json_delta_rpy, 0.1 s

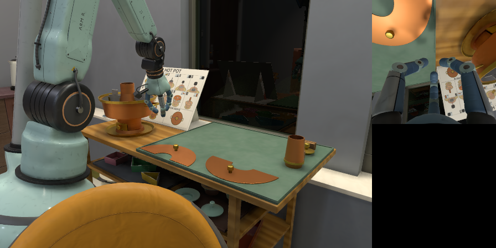R 353 205 143, 28 25 -93, 28 90 33, 28, tips 0 -22 147, 19 10 146, -19 11 147. Base. Camera -163 -704 389, 55 79 -28, 82 -57 -1

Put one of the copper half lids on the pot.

{"arm": {"position": {"x": -1.4, "y": -21.3, "z": -12.2}, "rotation": {"roll": 0.2, "pitch": 1.0, "yaw": -1.2}, "grip": 0.19}}
